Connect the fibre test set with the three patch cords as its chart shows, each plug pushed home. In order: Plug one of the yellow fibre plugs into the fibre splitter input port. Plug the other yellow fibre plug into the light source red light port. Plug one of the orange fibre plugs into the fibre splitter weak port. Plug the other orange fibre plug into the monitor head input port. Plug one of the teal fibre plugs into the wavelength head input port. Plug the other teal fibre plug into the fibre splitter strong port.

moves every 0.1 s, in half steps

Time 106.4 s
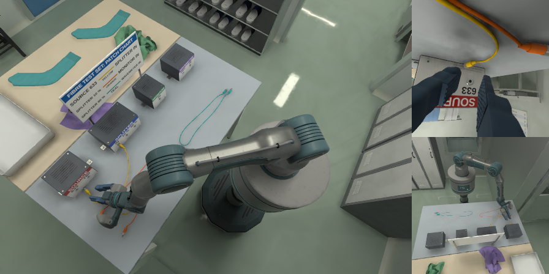C567 R393758278414549512477483404030e487639281

hold
hold
hold
hold
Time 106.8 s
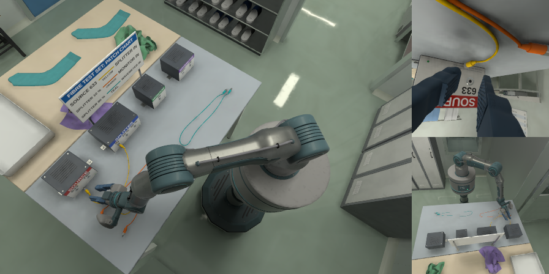C567 R393758278414549512477483404030e487639281

hold
hold
hold
hold
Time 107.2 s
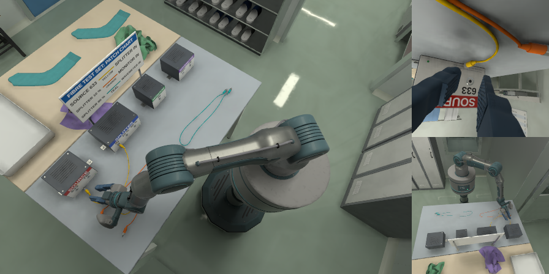C567 R393758278414549512477483404030e487639281

hold
hold
hold
hold
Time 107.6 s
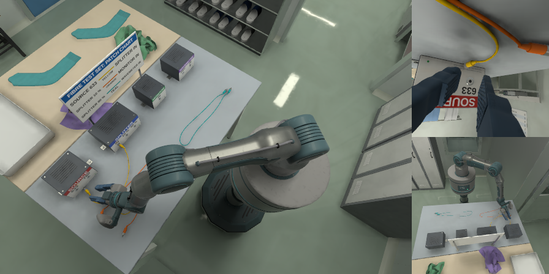C567 R393758278414549512477483404030e487639281

hold
hold
hold
hold
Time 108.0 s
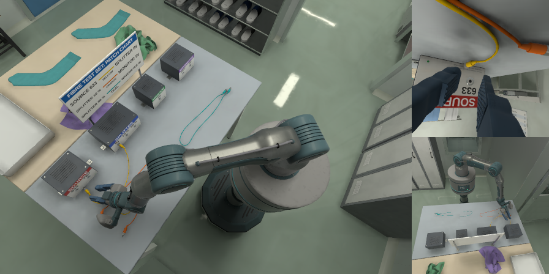C567 R393758278414549512477483404030e487639281

hold
hold
hold
hold
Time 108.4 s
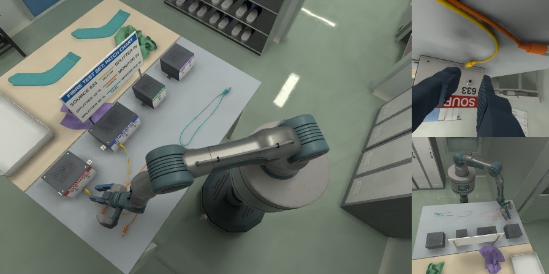C567 R393758278414549512477483404030e487639281

hold
hold
hold
hold
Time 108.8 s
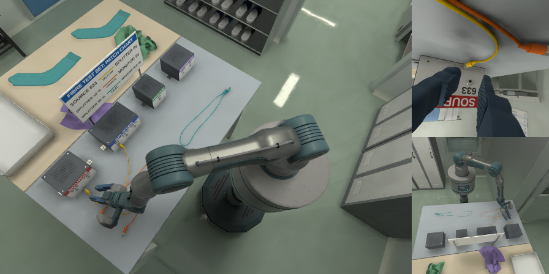C567 R393758278414549512477483404030e487639281

hold
hold
hold
hold
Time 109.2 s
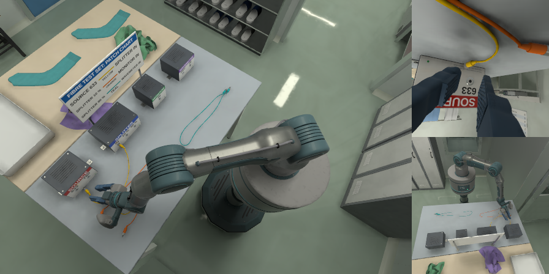C567 R393758278414549512477483404030e487639281

hold
hold
hold
hold
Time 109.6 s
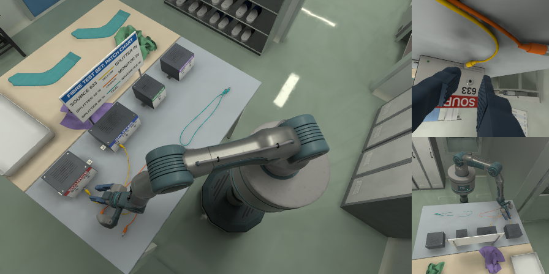C567 R393758278414549512477483404030e487639281

hold
hold
hold
hold
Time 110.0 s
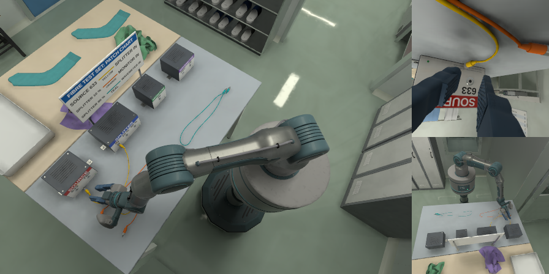C567 R393758278414549512477483404030e487639281

hold
hold
hold
hold
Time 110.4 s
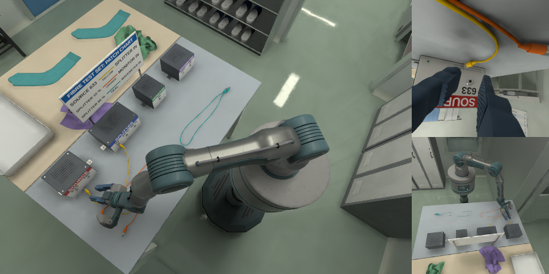C567 R393758278414549512477483404030e487639281

hold
hold
hold
hold
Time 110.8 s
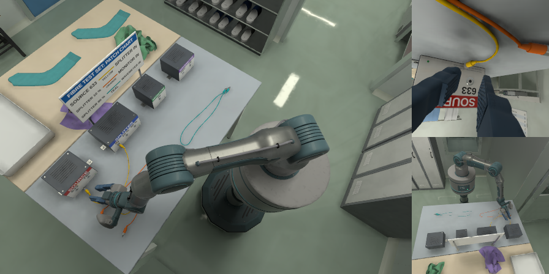C567 R393758278414549512477483404030e487639281

hold
hold
hold
hold
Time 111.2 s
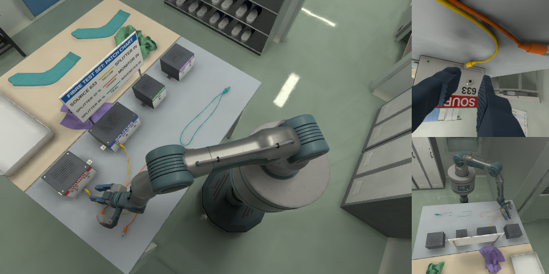C567 R393758278414549512477483404030e487639281

hold
hold
hold
hold
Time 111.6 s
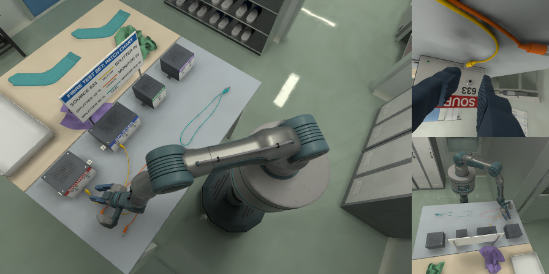C567 R393758278414549512477483404030e487639281

hold
hold
hold
hold
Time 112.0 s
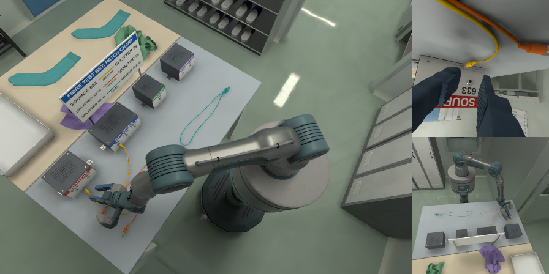C567 R393758278414549512477483404030e487639281

hold
hold
hold
hold
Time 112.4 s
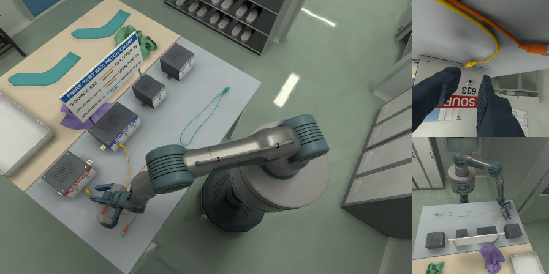C567 R393758278414549512477483404030e487639281

hold
hold
hold
hold
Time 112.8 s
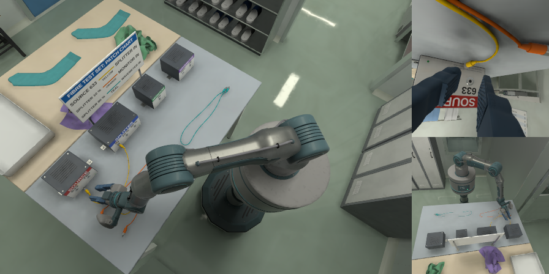C567 R393758278414549512477483404030e487639281

hold
hold
hold
hold
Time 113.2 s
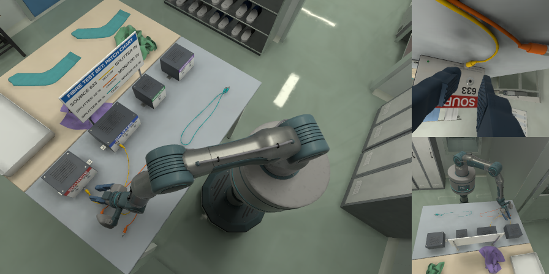C567 R393758278414549512477483404030e487639281

hold
hold
hold
hold
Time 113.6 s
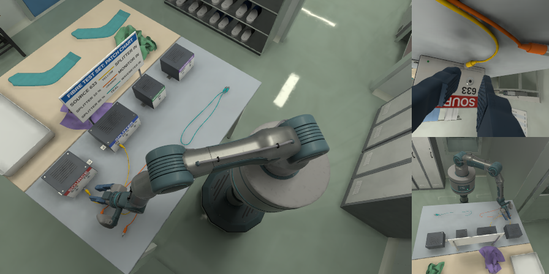C567 R393758278414549512477483404030e487639281

hold
hold
hold
hold
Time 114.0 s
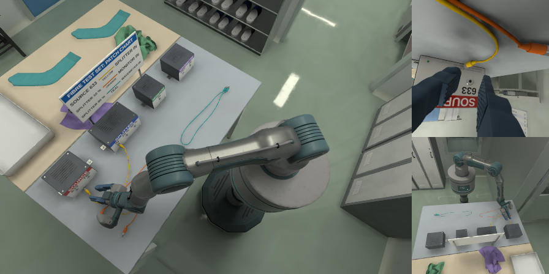C567 R393758278414549512477483404030e487639281

hold
hold
hold
hold
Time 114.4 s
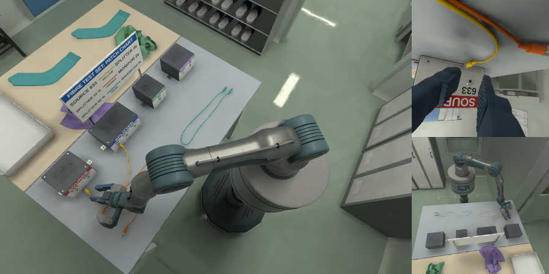C567 R393758278414549512477483404030e487639281

hold
hold
hold
hold
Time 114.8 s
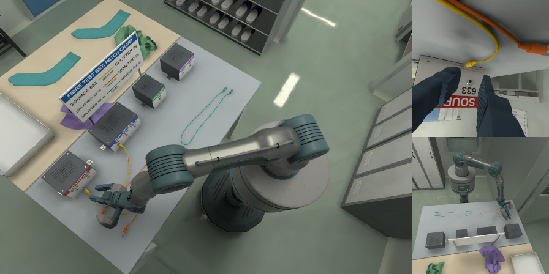C567 R393758278414549512477483404030e487639281

hold
hold
hold
hold
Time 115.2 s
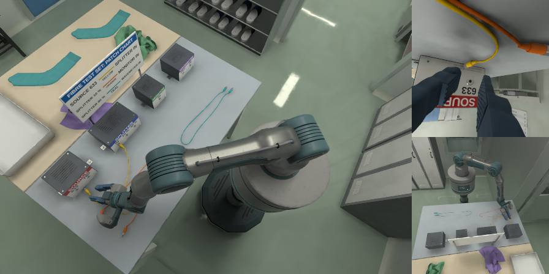C567 R393758278414549512477483404030e487639281

hold
hold
hold
hold
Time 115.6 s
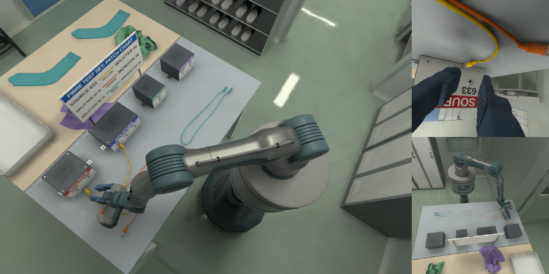C567 R393758278414549512477483404030e487639281

hold
hold
hold
hold
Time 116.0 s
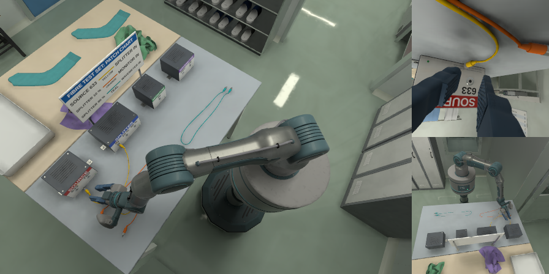C567 R393758278414549512477483404030e487639281

hold
hold
hold
hold
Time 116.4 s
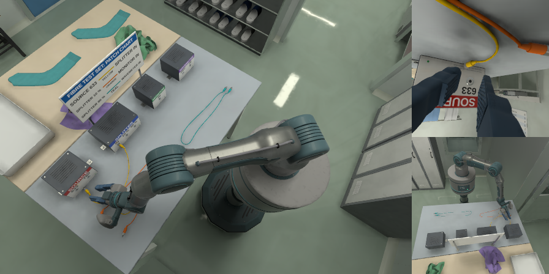C567 R393758278414549512477483404030e487639281

hold
hold
hold
hold
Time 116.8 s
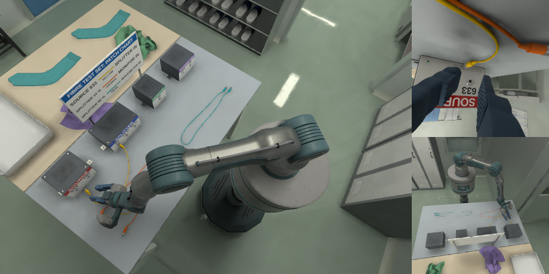C567 R393758278414549512477483404030e487639281

hold
hold
hold
R497494504500508500487
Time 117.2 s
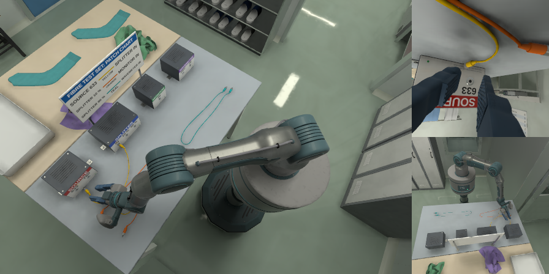C567 R393758278414549512477483404030e487639281

R492494506500518500500
R485494510501532502500
R480492513501546502500
R479492516500552500500
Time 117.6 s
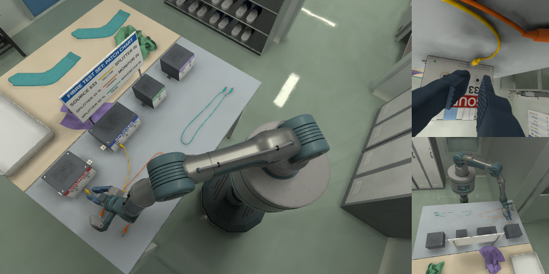C567 R389757280418549530457482412017e488644276

R483492514500552500500
R488494511500540500500
R492496506500526500500
hold
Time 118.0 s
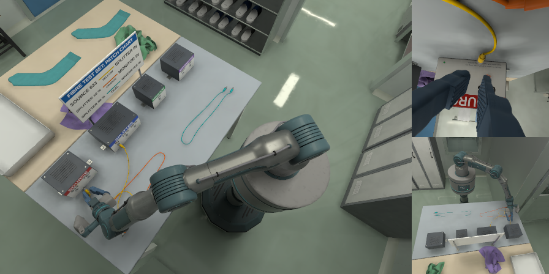C567 R385757282431549552433482428017e489653271

hold
hold
hold
hold
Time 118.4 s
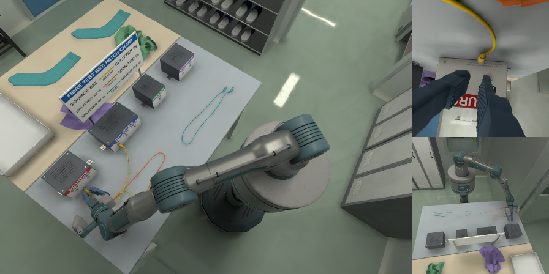C567 R385757282431549553432482429017e489654271

hold
hold
hold
hold
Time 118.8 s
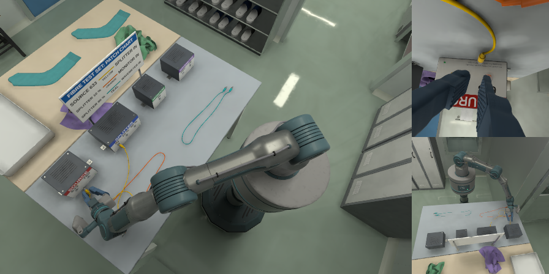C567 R385757282431549553432482429017e489654271

hold
hold
hold
hold
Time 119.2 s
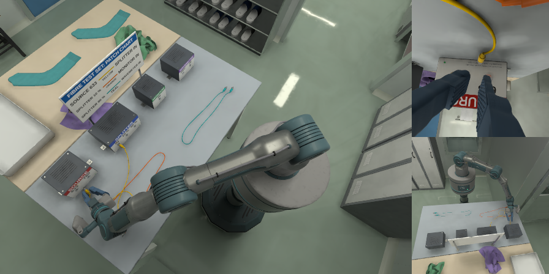C567 R385757282431549553432482429017e489654271

hold
hold
hold
hold
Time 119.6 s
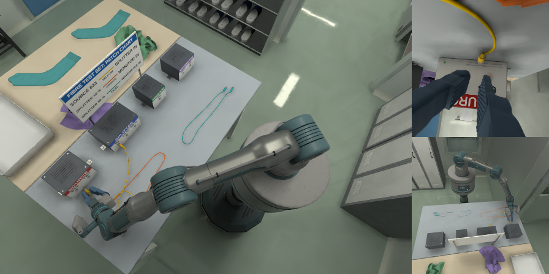C567 R385757282431549553432482429017e489654271

hold
hold
R494502508
R484510516500502500500
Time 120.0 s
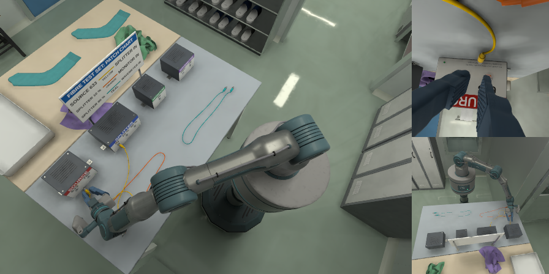C567 R385757282431549553432482429017e489655271

R475520522
R474524521502500501500
R483528515
R492526504
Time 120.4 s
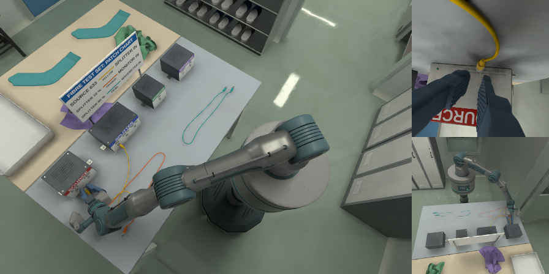C567 R379763286432549554432483429017e489665275

R498524499
R499520497
R501510498
hold
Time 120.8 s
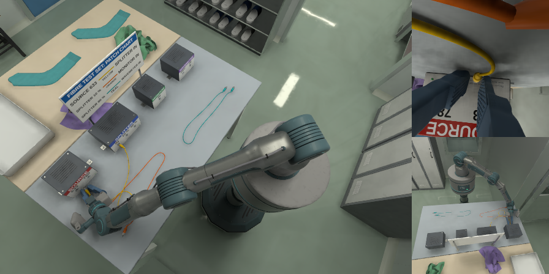C567 R378767286432549554432483429018e490672275

hold
hold
hold
R504502501498500499489
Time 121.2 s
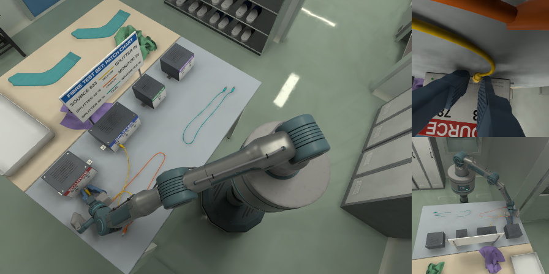C567 R378767286432549554432483429018e490673275

hold
hold
R503500500
hold
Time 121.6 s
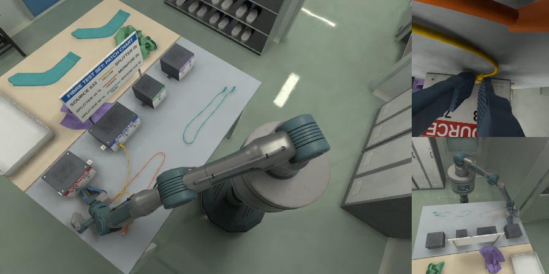C567 R378767286432549554431483429010e490673275

hold
R504500501
hold
hold
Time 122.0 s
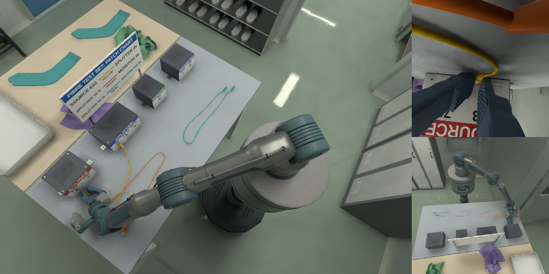C567 R378767286432549554432483429010e490673275

hold
hold
hold
hold
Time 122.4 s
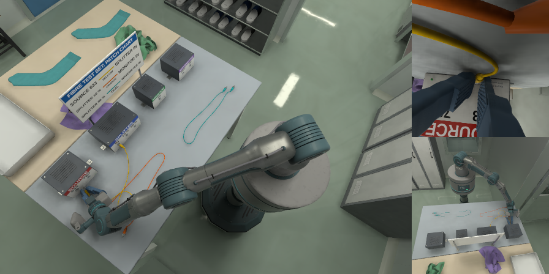C567 R378767286432549554432483429010e490673275

hold
hold
hold
hold
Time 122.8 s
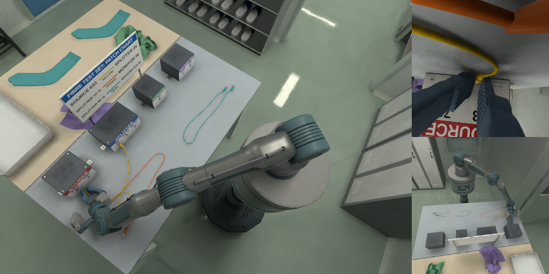C567 R378767286432549554432483429010e490673275

R508490499
R511478495500498500500
R512462494503496500500
R512456494503490495500
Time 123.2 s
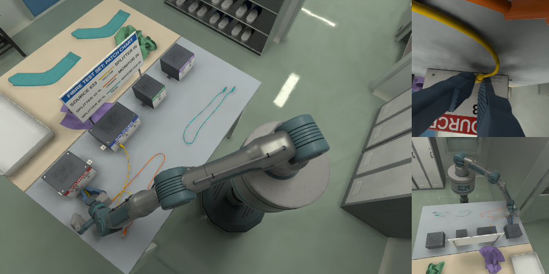C567 R379764284431549553433484428010e489666274

R507454490507482490500
R503456490512476489500
R500458489512476490500
R499462490510478491500
